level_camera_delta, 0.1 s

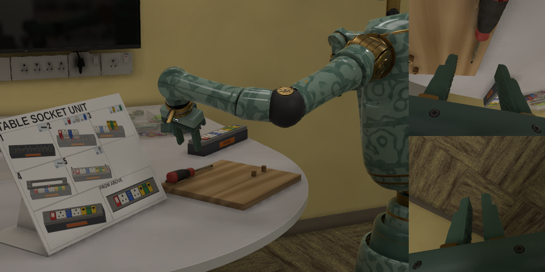R 527 423 2501, 2 100 0, -36 0 -93, 13. L -40 420 1680, 16 85 49, -81 -17 56, 48. Base. Camera 545, 0 23 97, 100 0 0

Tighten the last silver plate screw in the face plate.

R500500500 L489534503500500500500 B500500500
